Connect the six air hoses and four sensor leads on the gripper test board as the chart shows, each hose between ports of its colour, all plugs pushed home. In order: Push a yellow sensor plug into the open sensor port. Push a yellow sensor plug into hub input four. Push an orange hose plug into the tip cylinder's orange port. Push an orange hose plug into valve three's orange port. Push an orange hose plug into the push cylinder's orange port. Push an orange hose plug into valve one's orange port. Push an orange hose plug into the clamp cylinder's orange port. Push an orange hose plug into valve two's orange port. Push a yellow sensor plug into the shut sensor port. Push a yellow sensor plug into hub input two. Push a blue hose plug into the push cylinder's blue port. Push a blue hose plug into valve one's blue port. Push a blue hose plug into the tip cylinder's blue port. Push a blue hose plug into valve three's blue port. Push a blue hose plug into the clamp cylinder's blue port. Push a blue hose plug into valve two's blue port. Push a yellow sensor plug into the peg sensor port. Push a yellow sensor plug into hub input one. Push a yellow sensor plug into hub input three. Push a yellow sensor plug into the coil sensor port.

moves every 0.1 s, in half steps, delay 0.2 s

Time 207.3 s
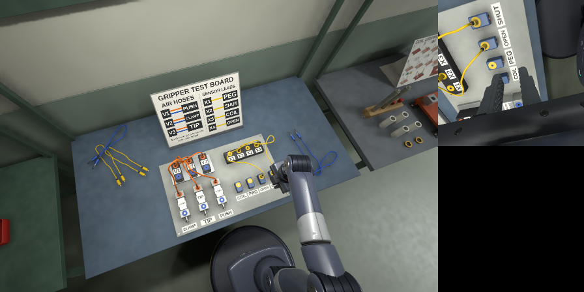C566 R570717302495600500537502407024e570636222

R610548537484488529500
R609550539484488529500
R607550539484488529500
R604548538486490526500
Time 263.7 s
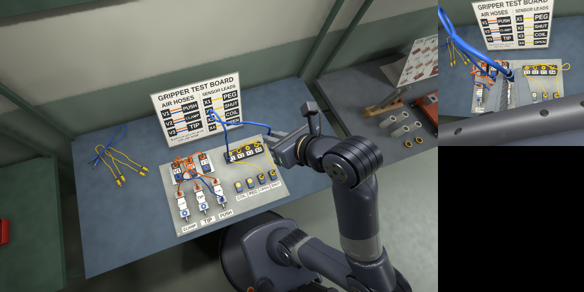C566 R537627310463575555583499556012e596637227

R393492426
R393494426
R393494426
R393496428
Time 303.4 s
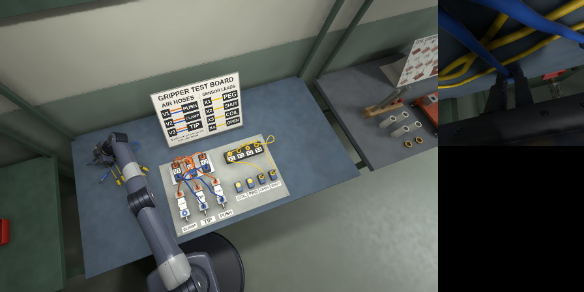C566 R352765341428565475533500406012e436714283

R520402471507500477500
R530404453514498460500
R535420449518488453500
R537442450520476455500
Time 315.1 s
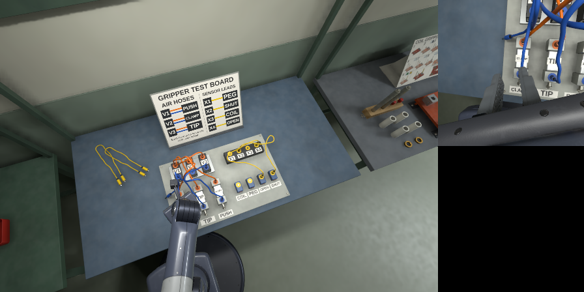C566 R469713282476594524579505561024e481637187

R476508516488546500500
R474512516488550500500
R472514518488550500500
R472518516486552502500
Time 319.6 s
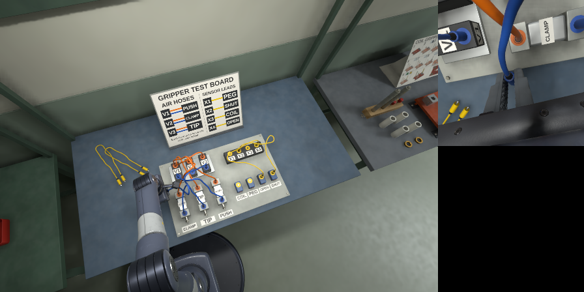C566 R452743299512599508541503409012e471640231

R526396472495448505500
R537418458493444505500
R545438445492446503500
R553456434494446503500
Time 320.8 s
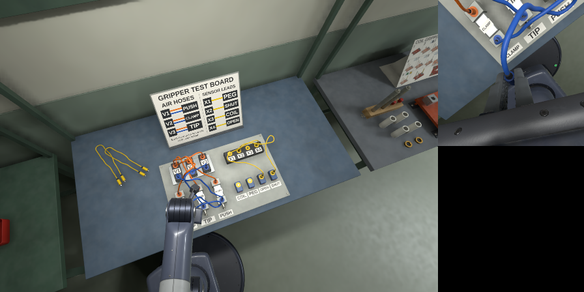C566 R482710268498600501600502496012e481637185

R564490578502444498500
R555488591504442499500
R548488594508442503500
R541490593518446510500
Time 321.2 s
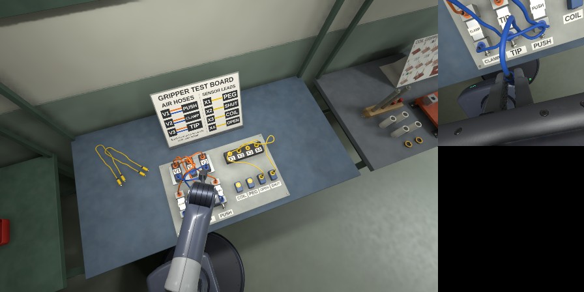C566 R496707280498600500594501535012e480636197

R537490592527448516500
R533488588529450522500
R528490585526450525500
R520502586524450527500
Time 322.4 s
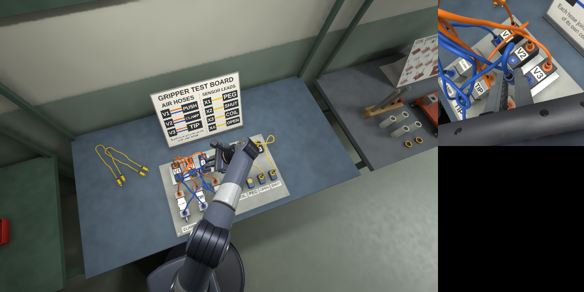C566 R494721324436577502503500600012e500649249

R445562500
R460544502
R474530502
R486516500500500500500
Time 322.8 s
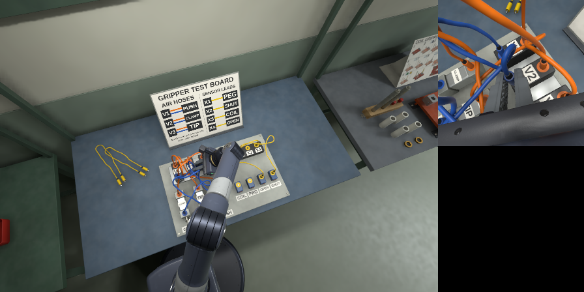C566 R480736324430571495493500600012e499654257

hold
hold
hold
R500502500
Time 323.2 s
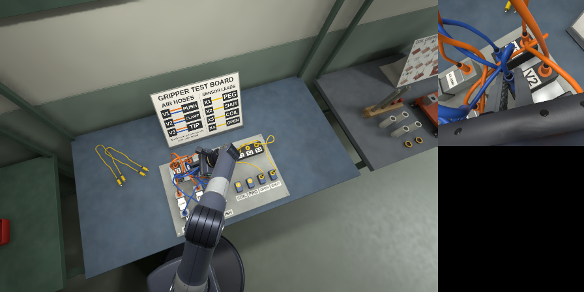C566 R478739325430571495492500600012e498655259

R500506498
R500510498500500502500
R500510500
R500512500
R500512500
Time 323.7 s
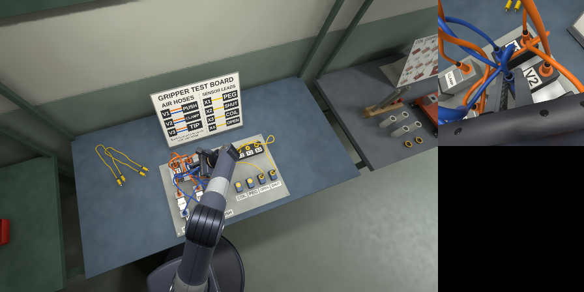C566 R478741324429571494492500600012e498655260

R500512500
R500512498
R500512498
hold
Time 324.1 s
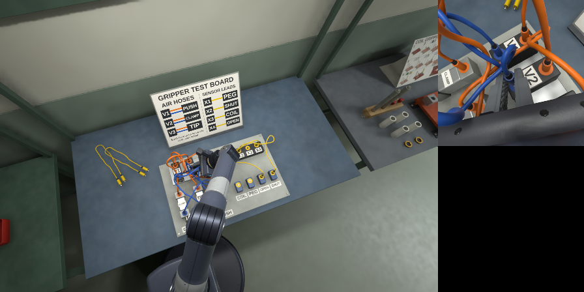C566 R478743325429571494492500600012e499656261

hold
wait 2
R500508500
R500516500
R500518498
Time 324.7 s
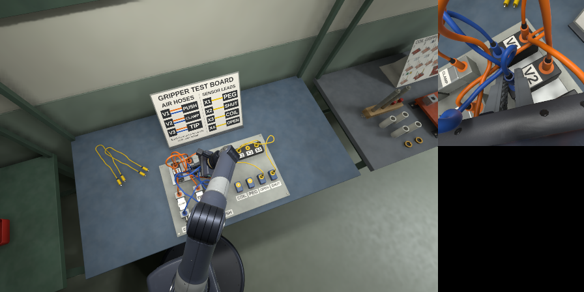C566 R478744325429571495492500600012e499657261

R500522498
R500522498
R500524498500500498500
R500530498
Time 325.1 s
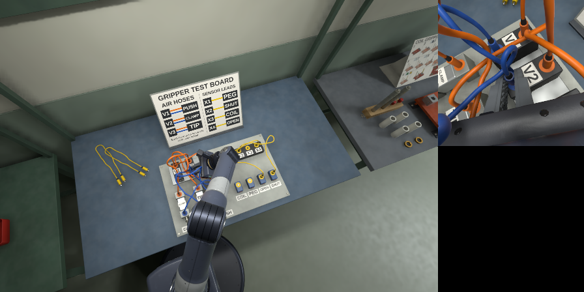C566 R478747325429570495492499600012e499658262

R498532500
R500522498
R500516498
hold
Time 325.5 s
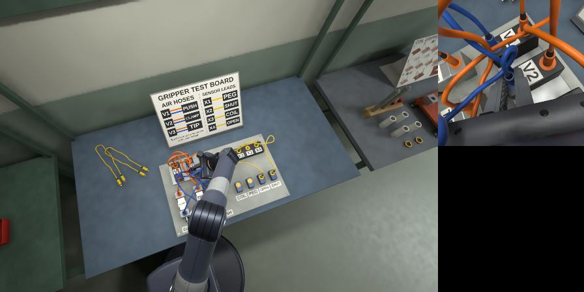C566 R478750325430571495492499600012e500659263

hold
R500510500
R500504500498500500512
hold
R500502500
hold
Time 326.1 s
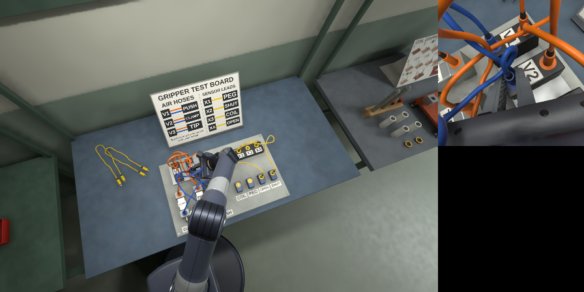C566 R478750325430571495492499600020e500659263

R502502500
R510494501
R522480501
R537466503
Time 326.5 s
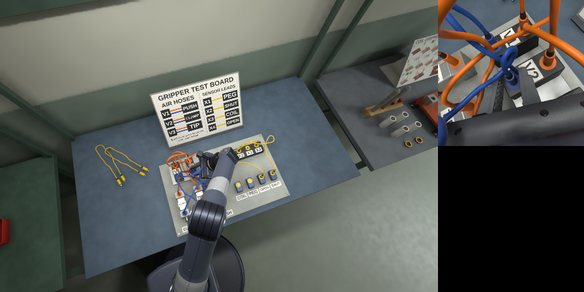C566 R478749324430571495492500600024e499659263

R549456503
R563444503
R571436504
R576432506
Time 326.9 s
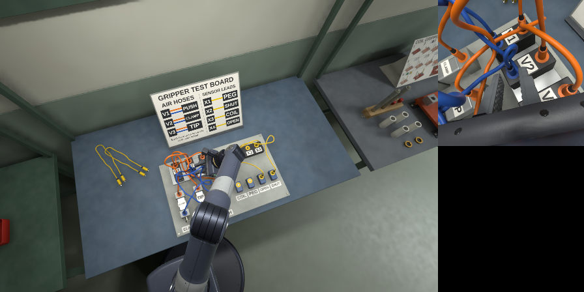C566 R485742325429571494491500600024e502658262

R577432505
R575432504
R571436502
R555446502
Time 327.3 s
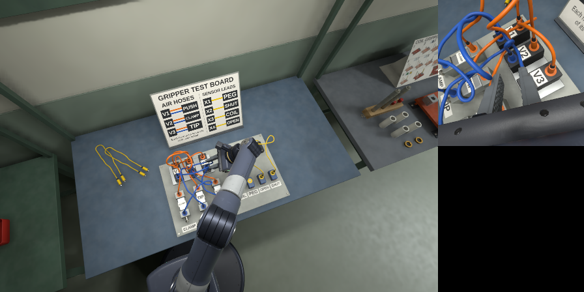C566 R499728326429570494492500600024e506658259

R543458502
R530470500
R518480499
R508488499
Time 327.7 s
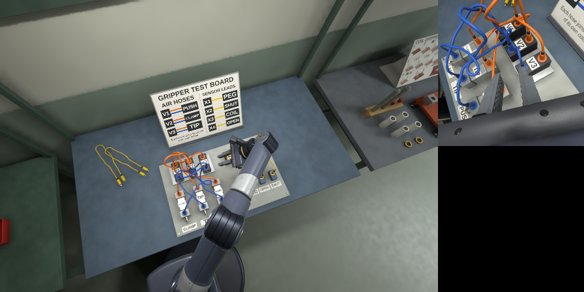C566 R511718327430571495492500600024e511659259

hold
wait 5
R497498496
hold
hold
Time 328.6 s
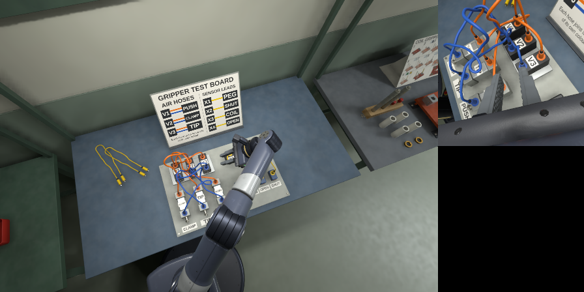C566 R512716327430571495492500600024e512660259

hold
R488482500
R474462502502502500500
R462440501502504500500
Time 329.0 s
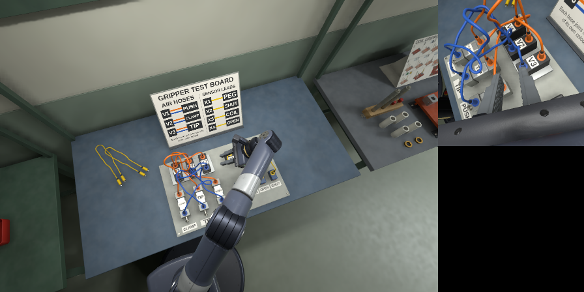C566 R512715327430571495492500600024e512659259

R450424503500508500500
R436412507500512500500
R424406509500518500500
R410414509500520500500
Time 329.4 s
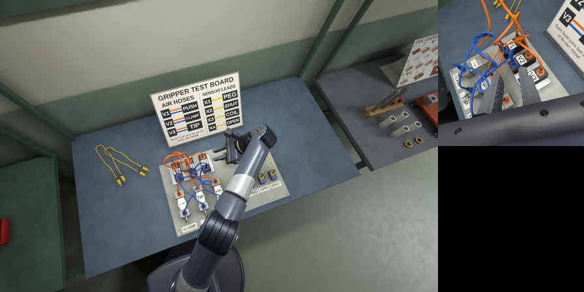C566 R503701328430571498497500600024e507655255

R396428509500522500500
R386450510499522494500
R384470510498522486500
R380488511494522475500
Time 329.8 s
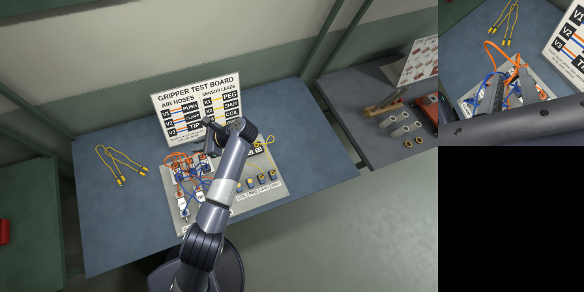C566 R482684330431572509512500599024e497647247

R382502511491522467500
R386512508489522463500
R388524506488522461500
R392544505486522462500
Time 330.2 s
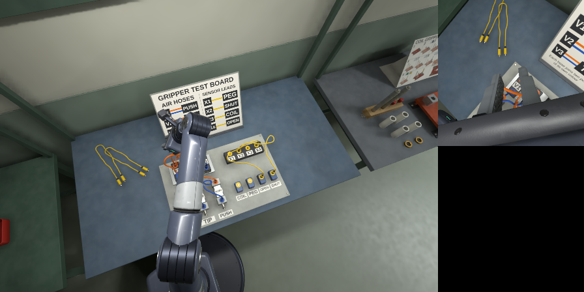C566 R456683332449585515529500596024e484642240

R404566505485522464500
R424588503483518464500
R441602500483512464500
R453610499481506466500
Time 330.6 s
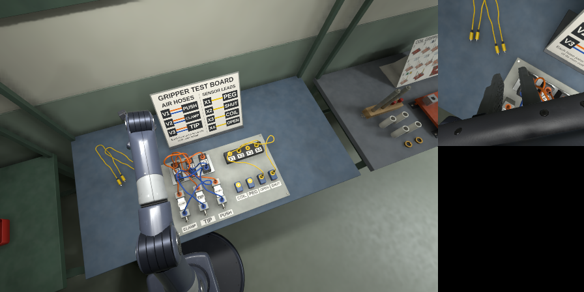C566 R434694334478597511544500590024e471645246

R459616496481502466500
R465616495481500466500
R467614497483498468500
R471616498486500476500
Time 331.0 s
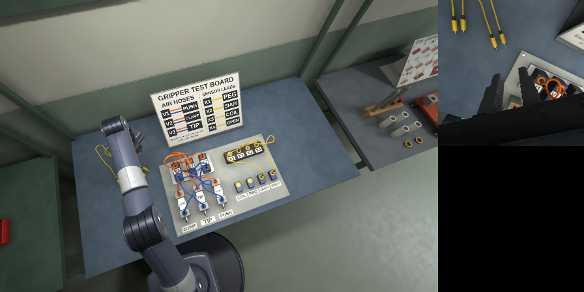C566 R424719334505600497548500588024e458656258

R477612497492500485500
R488596498497500492500
R495576497
R500554498
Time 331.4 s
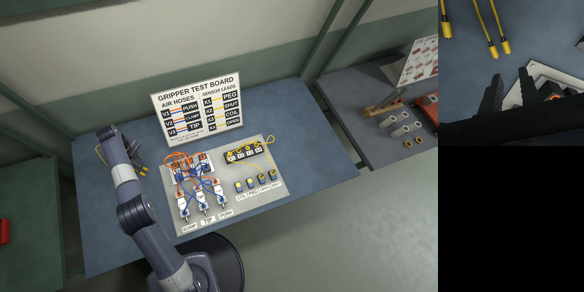C566 R417744334522597489548500588024e446670268

R502534500
R502516500
hold
hold
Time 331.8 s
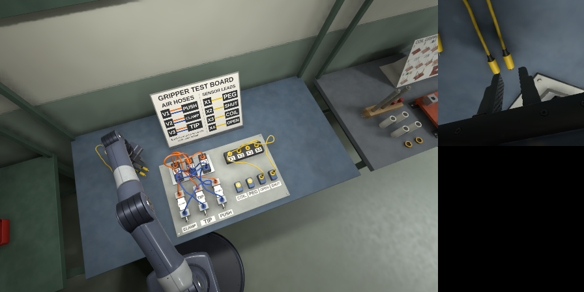C566 R417755334522597489548499588024e444674270

hold
hold
hold
R504498499
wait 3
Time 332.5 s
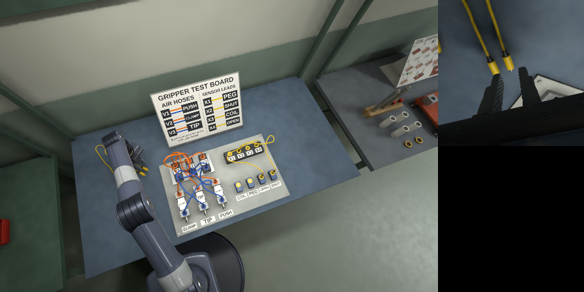C566 R417755334522597489548499588024e444675270

R504510497500500502500
R504522497
R506532497501500504500
R506538497501500506500
R506536497
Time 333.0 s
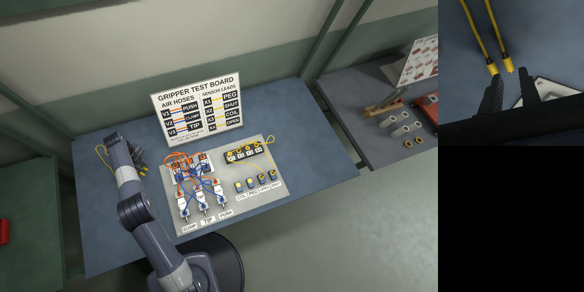C566 R417758334521597489548500588024e444675271

R506530497
R504520497
R504512497
R502506498
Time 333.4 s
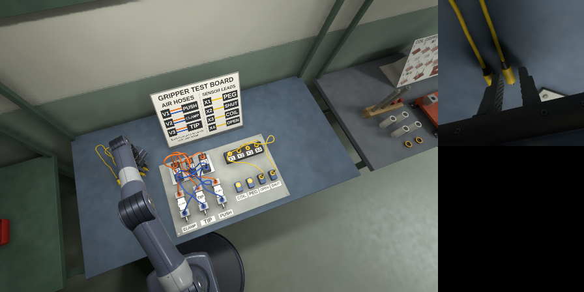C566 R418766333519598489548501588024e445676272

hold
hold
R502498500502500500475
hold
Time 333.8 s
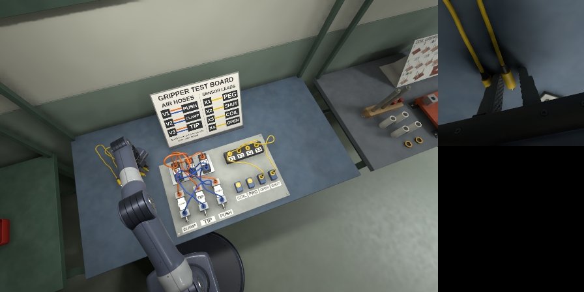C566 R418768333519598489548501588024e445677272

hold
hold
hold
hold
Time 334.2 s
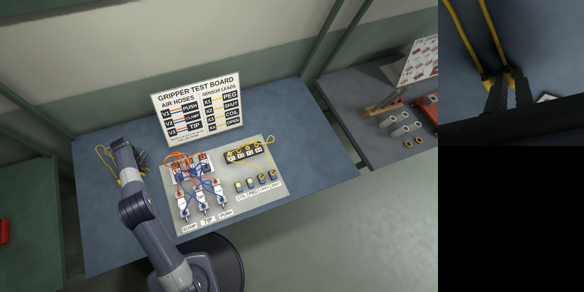C566 R419768333519598490548500588013e445676272

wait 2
R503478495
R506458487
R514460468500490500500
R521474451498478500500
R522486453498460498500
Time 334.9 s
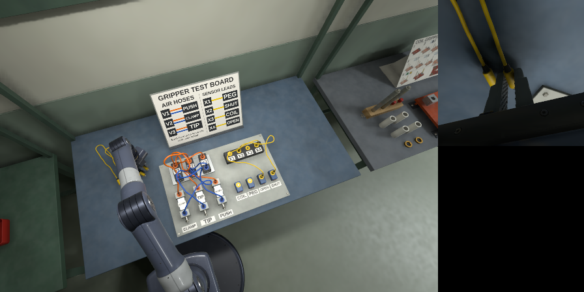C566 R419763332519598490548500588012e445673270

R519494463500446498500
R516500469500440498500
R516502469500442498500
R517512463500460498500
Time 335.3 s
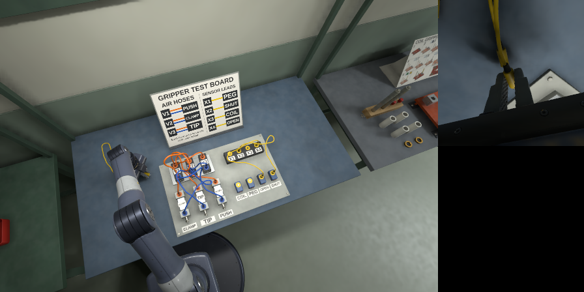C566 R423760323522597495521500598012e448663262

R517524461500480500500
R512530472500492500500
R507528489
R502518498
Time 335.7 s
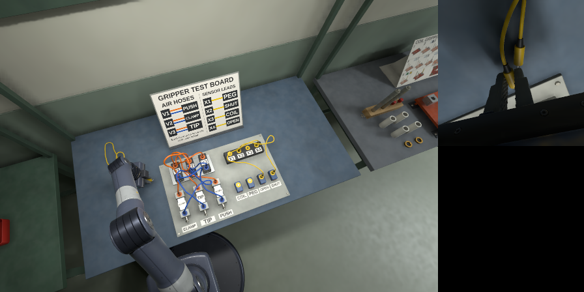C566 R426763315523597502490500599012e449658256

hold
hold
R502500502500500500500
hold
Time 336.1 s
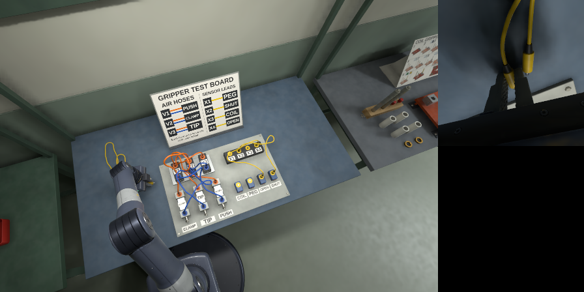C566 R427767314524597502489500599012e448659257

hold
hold
R502498498500500500512
hold
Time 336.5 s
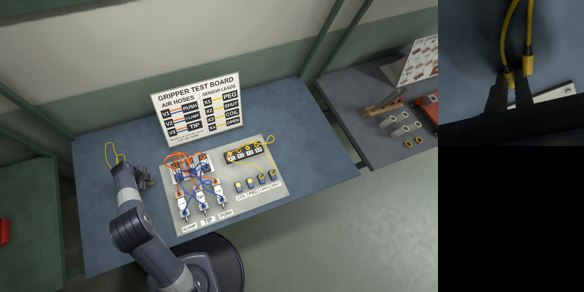C566 R427768314524597502489500599012e448659257

hold
hold
R502496500
R502488500
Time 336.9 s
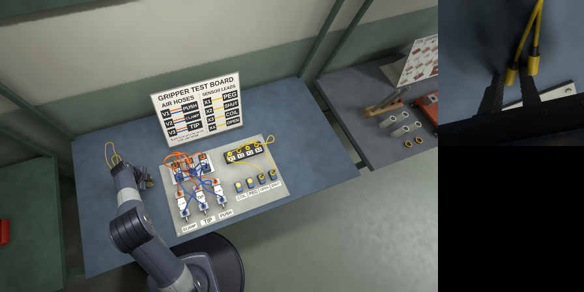C566 R427768314524597502489500599024e448659257

R500478500
R500468500
R502464498
R502464498
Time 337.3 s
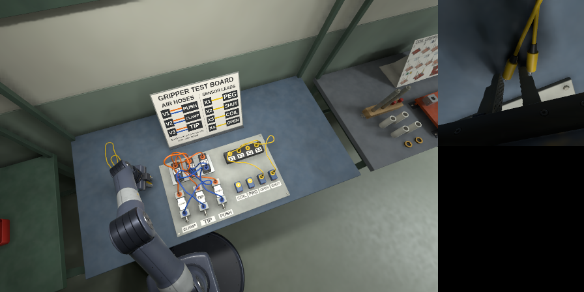C566 R427765314524597502489500599024e449658256

R502470500
R502482500
hold
hold
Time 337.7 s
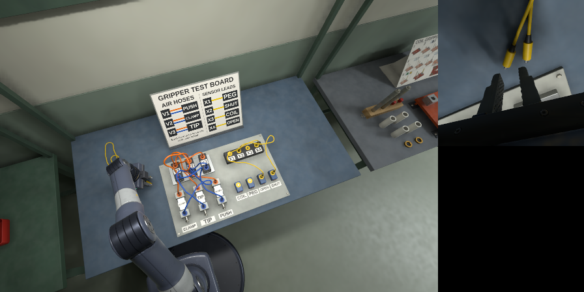C566 R427758314524597502489500599024e451655253

R498482498
R492462499
R486442498501502504500
R486430498501508508500
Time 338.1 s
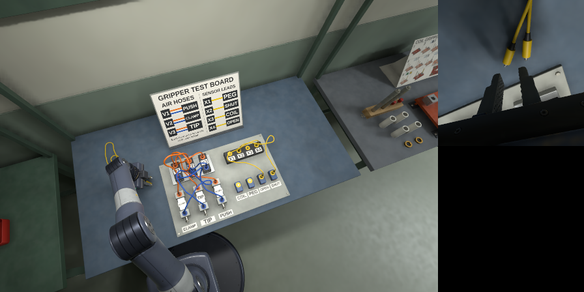C566 R427756314524597502489500599024e451655253

R497430508500520516500
R511440521500532526500
R522456525500532526500
R526468525501526522500
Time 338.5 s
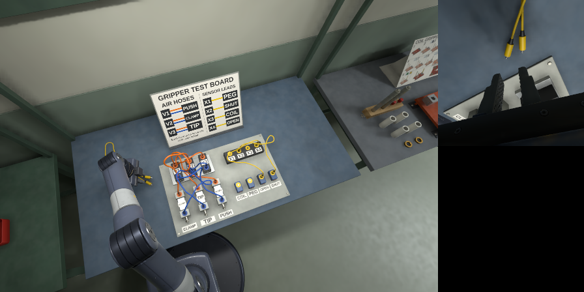C566 R424742315517598501496499600024e454651249

R523478521502516514500
R518484516501510508500
R509492507501504504500
R504496501
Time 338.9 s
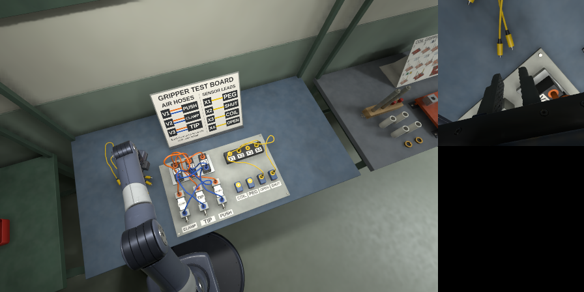C566 R429735320501600500516500599024e461649248

hold
hold
B500501500
B500510500
B500525500
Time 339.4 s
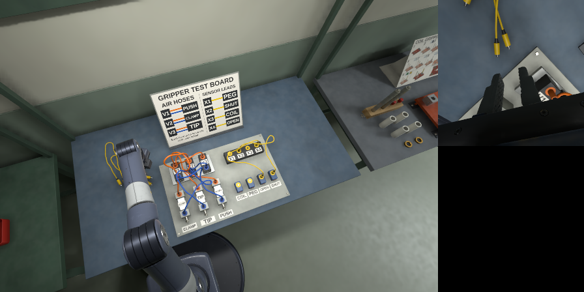C566 R430734321500600500518500598024e462649248

B500539500
B500547500
B500548500
B500540500
